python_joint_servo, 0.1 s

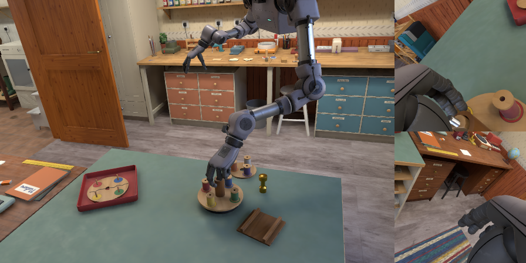R joints -33 53 138 18 -62 43, 350 -360 276, 0 0 -100, 100 0 0, 96, tips 15 -12 123, 26 105 124, 5 106 125, -16 106 122, -40 102 103. L joints -2 26 84 8 -48 31, 467 487 101, 2 -1 -100, -90 -43 -1, 44, tips 15 -17 124, 23 -76 126, 5 -76 126, -11 -40 65, -27 -38 59. Torso joints 631. Base. Camera 691 1377 763, -16 -88 -45, -97 22 -9
right.servo_j([-0.581, 0.926, 2.417, 0.311, -1.079, 0.746])
right.gripper.move(0.096)
right.move_thumb(0.015, -0.012, 0.123)
right.move_index(0.026, 0.105, 0.124)
right.move_middle(0.005, 0.106, 0.125)
right.move_ring(-0.016, 0.106, 0.122)
right.move_little(-0.040, 0.102, 0.103)
left.servo_j([-0.032, 0.446, 1.463, 0.143, -0.839, 0.543])
left.gripper.move(0.044)
left.move_thumb(0.015, -0.017, 0.124)
left.move_index(0.023, -0.076, 0.126)
left.move_middle(0.005, -0.076, 0.126)
left.move_ring(-0.011, -0.040, 0.065)
left.move_little(-0.027, -0.038, 0.059)
torso.move(0.631)
base.move(0.000, 0.000, 0.000)

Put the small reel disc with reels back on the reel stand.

right.servo_j([-0.580, 0.923, 2.417, 0.311, -1.080, 0.744])
left.servo_j([-0.057, 0.490, 1.576, 0.168, -0.926, 0.573])
left.move_index(0.024, -0.076, 0.126)
left.move_middle(0.005, -0.077, 0.126)
left.move_ring(-0.011, -0.040, 0.066)
left.move_little(-0.027, -0.037, 0.060)
